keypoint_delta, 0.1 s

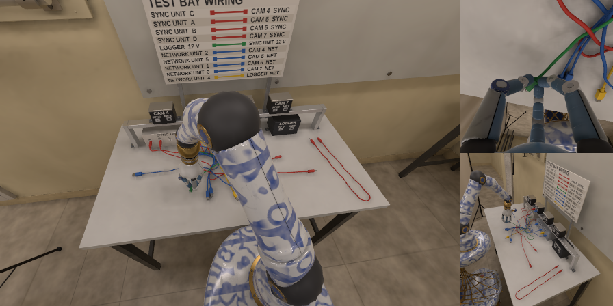R -148 666 388, -6 99 -13, 98 3 -22, 6, tips 0 -14 147, 8 7 144, -5 8 144. Base. Head -8 50. Camera 1524, 0 77 64, 100 0 0

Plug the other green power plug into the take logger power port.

R530493508512498485501498498t500518490i486489490m514487489 B500500500
